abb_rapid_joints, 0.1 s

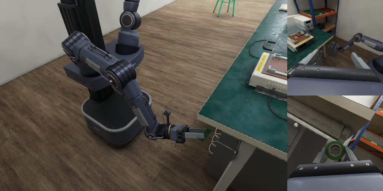R joints 8 90 -12 64 -27 -83 147, 727 -161 608, 91 29 30, 7 -82 57, 60. L joints 18 -3 -1 97 46 74 87, 437 225 999, 44 -78 -44, -87 -49 2, 110. Torso joints 287. Camera 810 -611 1201, -48 56 -67, 79 61 -6
T_ROB_R: MoveAbsJ [7.9,89.6,-12.3,64.1,-26.6,-83.4,146.7], vmax, fine, tool0;
T_ROB_R: g_MoveTo 60.0;
T_ROB_L: MoveAbsJ [17.8,-2.8,-1.4,97.4,46.4,74.0,86.5], vmax, fine, tool0;
T_ROB_L: g_MoveTo 110.0;
Set_torso [287.0];

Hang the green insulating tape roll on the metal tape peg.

T_ROB_R: MoveAbsJ [7.8,89.9,-12.0,62.3,-26.4,-81.4,147.3], vmax, fine, tool0;
T_ROB_R: g_MoveTo 53.9;
